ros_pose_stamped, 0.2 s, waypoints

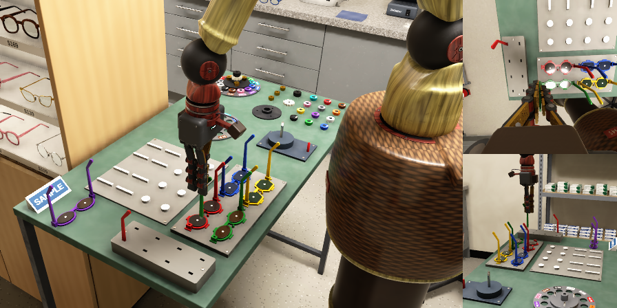R 496 155 160, 3 -1 -100, -42 -91 0, 3. Base. Camera 378 920 754, 6 -83 -55, -100 -9 3
pose: {position: {x: 0.4960, y: 0.1548, z: 0.1603}, orientation: {x: 0.976, y: -0.216, z: 0.018, w: 0.003}}
gripper: {position: 0.0026}
base: {forward: 0.0000, left: 0.0000, turn_left: 0.000}

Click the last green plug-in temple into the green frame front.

pose: {position: {x: 0.4731, y: 0.1547, z: 0.1589}, orientation: {x: 0.976, y: -0.216, z: 0.009, w: 0.001}}
gripper: {position: 0.0000}
